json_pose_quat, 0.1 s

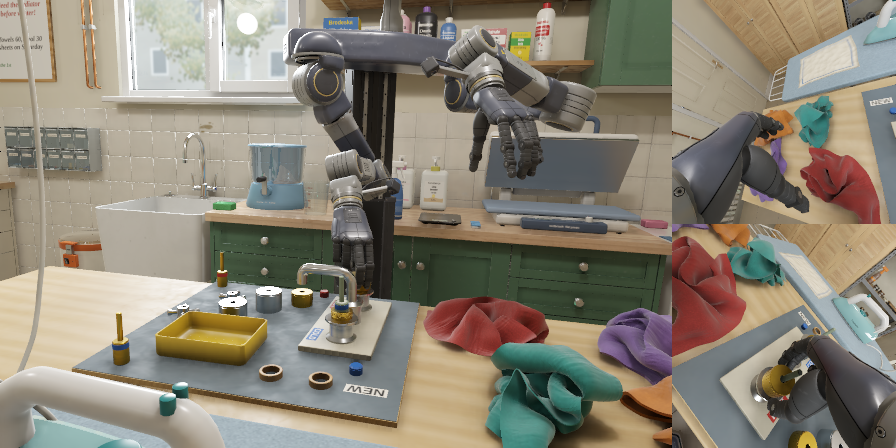R 397 -196 84, 0 1 -100, 99 -14 0, 49, tips 15 15 124, 24 79 125, 6 79 125, -10 40 66, -21 40 59. L 545 -16 310, 0 0 -100, -100 0 0, 96, tips 15 12 123, 21 -106 124, 4 -106 125, -13 -107 122, -28 -104 102. Base. Camera 1223 -492 352, -94 28 -18, 28 96 3
{"right": {"position": [0.397, -0.196, 0.084], "rotation": [0.006, -0.756, -0.654, -0.004], "gripper": 0.049, "thumb": [0.015, 0.015, 0.124], "index": [0.024, 0.079, 0.125], "middle": [0.006, 0.079, 0.125], "ring": [-0.010, 0.040, 0.066], "little": [-0.021, 0.040, 0.059]}, "left": {"position": [0.545, -0.016, 0.310], "rotation": [0.000, -0.707, 0.707, 0.001], "gripper": 0.096, "thumb": [0.015, 0.012, 0.123], "index": [0.021, -0.106, 0.124], "middle": [0.004, -0.106, 0.125], "ring": [-0.013, -0.107, 0.122], "little": [-0.028, -0.104, 0.102]}, "base": [0.000, 0.000, 0.000]}

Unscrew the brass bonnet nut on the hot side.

{"right": {"position": [0.397, -0.194, 0.083], "rotation": [0.000, -0.870, -0.494, -0.002], "ring": [-0.010, 0.041, 0.066]}, "left": {"position": [0.546, -0.015, 0.310], "rotation": [0.000, -0.707, 0.707, 0.002]}}
